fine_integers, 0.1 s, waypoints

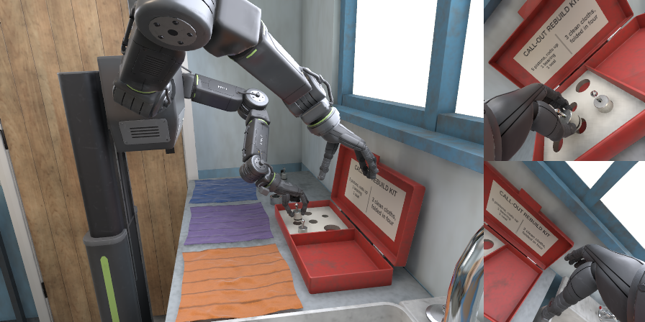R 485 -298 284, 0 0 -100, 100 0 0, 81, tips 13 -10 103, 18 89 104, 3 90 105, -11 90 102, -24 88 86. L 461 -6 59, 21 0 -98, -98 -1 -21, 19, tips 13 -22 104, 21 -53 105, 5 -54 106, -9 -36 47, -18 -35 43. Base. Camera 218 -917 514, 8 96 -28, 99 -10 -5
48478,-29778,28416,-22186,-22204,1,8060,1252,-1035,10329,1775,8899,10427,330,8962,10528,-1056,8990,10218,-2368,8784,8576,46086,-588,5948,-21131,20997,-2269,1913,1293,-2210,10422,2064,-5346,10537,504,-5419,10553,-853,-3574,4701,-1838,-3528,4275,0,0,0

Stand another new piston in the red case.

48510,-29827,28385,-22195,-22208,-8,8060,1252,-1034,10329,1776,8898,10428,329,8961,10529,-1056,8989,10218,-2368,8783,8577,46159,-641,5655,-21161,21067,-2167,523,1449,-3977,9839,1857,-4564,10288,481,-4585,10154,-881,-3504,4760,-1793,-3485,4278,0,-1,0
